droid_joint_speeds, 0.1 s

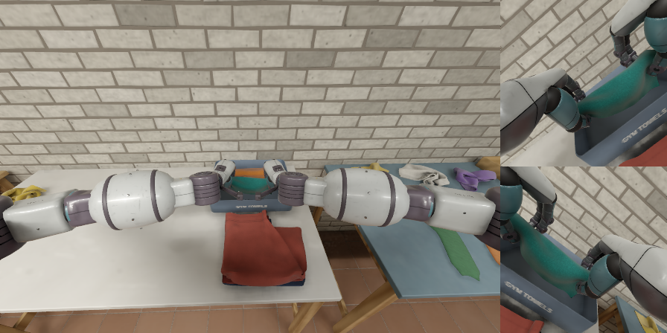R joints 88 46 -91 118 8 -67 82, 733 -84 987, 42 1 -91, 90 14 42, 27, tips 22 34 153, 30 81 155, 6 82 155. L joints 85 47 -87 118 8 -67 78, 733 89 987, 42 0 -91, -90 15 -42, 27, tips 22 -35 153, 30 -83 154, 6 -82 154. Torso joints 516. Base. Head 0 38. Camera 175 0 1502, 79 0 -62, 0 -100 0

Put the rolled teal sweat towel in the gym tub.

[0.05, -0.06, 0.00, -0.29, 0.10, 0.23, -0.06, 0.79, 0.000, 0.000, 0.000, 0.000, 0.000, 0.000, 0.000, 0.000, 0.000, 0.11, -0.14, -0.07, -0.32, 0.09, 0.18, -0.01, 0.79, 0.000, 0.000, 0.000, 0.000, 0.000, 0.000, 0.000, 0.000, 0.000, 0.008, 0.000, 0.000, 0.00, 0.00, 0.00]
